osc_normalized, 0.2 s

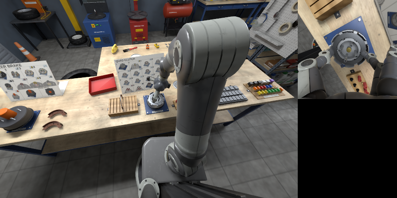R 486 77 115, -3 18 -98, 93 -36 -10, 80, tips 0 -53 176, 30 121 161, 0 50 178, -30 120 161. Camera 12 154 745, 58 -2 -82, -4 -100 0

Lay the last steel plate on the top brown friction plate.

[-0.003, 0.001, 0.012, -0.159, 0.020, -0.091, -0.05, 0.000, 0.000, 0.000, 0.000, 0.000, 0.000, 0.000, 0.000, 0.000, 0.000, -0.007, 0.006]
